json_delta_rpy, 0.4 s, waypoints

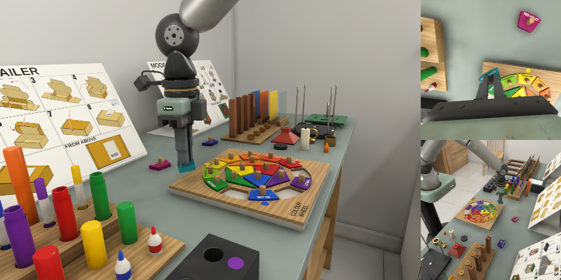R 588 95 859, 0 0 -100, 22 -98 0, 11. Base. Camera 284 486 1040, 50 -81 -29, -85 -52 -3

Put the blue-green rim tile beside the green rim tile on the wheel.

{"arm": {"position": {"x": -86.7, "y": -5.5, "z": -6.6}, "rotation": {"roll": 0.0, "pitch": 0.1, "yaw": 39.6}, "grip": 0.00}, "base": {"forward": -0.1, "left": -0.1, "turn_left": 0.0}}
